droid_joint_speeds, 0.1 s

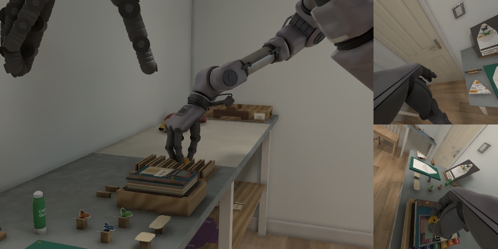R joints -38 52 112 51 -31 -15, 301 -424 125, 0 -1 -100, 89 46 -1, 16, tips 15 30 125, 22 60 126, 5 61 125, -12 43 56, -28 40 51. L joints 26 16 116 -164 104 -173, 527 210 393, 0 0 -100, -100 0 0, 96, tips 15 12 123, 26 -105 124, 5 -106 125, -16 -106 122, -40 -102 103. Torso joints 714. Base. Camera 515 620 407, -20 -96 -18, -98 20 1

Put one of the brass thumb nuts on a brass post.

[0.73, -0.13, -0.36, 1.29, -1.16, -2.19, 0.98, 0.000, 0.000, 0.000, 0.000, 0.000, 0.000, 0.000, 0.000, 0.000, 0.000, 0.000, 0.000, 0.000, 0.000, 0.000, 0.00, 0.01, 0.00, 0.00, 0.00, 0.00, 0.00, 0.000, 0.000, 0.000, 0.000, 0.000, 0.000, 0.000, 0.000, 0.000, 0.000, 0.000, 0.000, 0.000, 0.000, 0.000, 0.000, 0.000, 0.000, 0.00]
